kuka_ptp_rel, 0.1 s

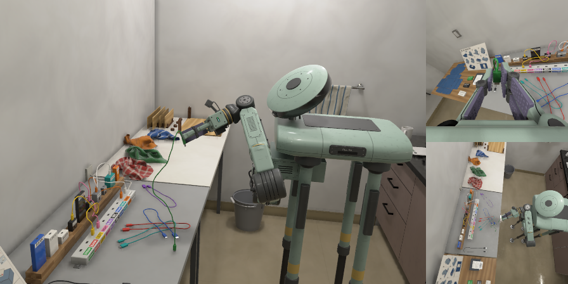R joints -91 111 19 132 -88 -108 136, 532 127 1278, 82 42 -39, 25 -87 -42, 16. Torso joints 617. Base. Camera 280 1556 1734, 10 -94 -31, -99 -12 4

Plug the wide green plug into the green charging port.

PTP_REL {A1 -0.70, A2 0.17, A3 3.09, A4 1.53, A5 -0.38, A6 0.88, A7 -2.50}
GRIP(0.3)
